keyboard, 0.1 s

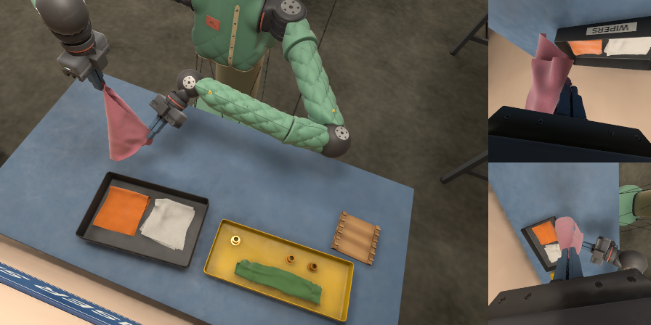R -307 631 522, 0 100 0, 37 0 93, 2. L -222 858 516, -61 49 -63, 72 2 -69, 2. Base. Camera 1089, 8 89 45, 100 -9 0

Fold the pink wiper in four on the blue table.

R> d3 r2 s1 q3 x2 L> d6 r3 w9 i2 q1 l1 x2
